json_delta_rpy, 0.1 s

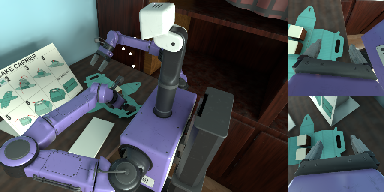R 594 -319 881, 23 67 -70, 92 -38 -7, 90. L 270 -128 882, -23 -67 -70, -92 38 -7, 90. Base. Camera -66 467 1525, 29 -70 -66, -90 -44 7

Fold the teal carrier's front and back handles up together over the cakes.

{"right": {"position": {"x": 1.7, "y": -1.6, "z": -11.2}, "rotation": {"roll": 1.0, "pitch": 2.6, "yaw": 0.1}}, "left": {"position": {"x": -2.6, "y": 1.9, "z": -12.0}, "rotation": {"roll": -1.0, "pitch": -2.6, "yaw": 0.0}}}
